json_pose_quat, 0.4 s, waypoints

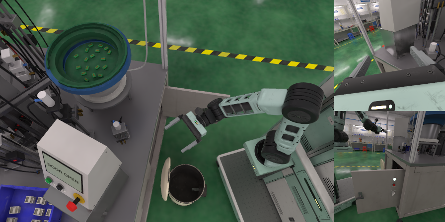R 662 -259 805, 95 30 -12, 31 -95 3, 110. Camera 763 24 1735, -10 -41 -91, -96 27 -2
{"arm": {"position": [0.662, -0.259, 0.805], "rotation": [0.092, -0.737, -0.126, -0.658], "gripper": 0.110}}

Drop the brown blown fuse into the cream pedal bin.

{"arm": {"position": [0.637, -0.314, 0.733], "rotation": [0.027, -0.856, -0.016, -0.516]}}
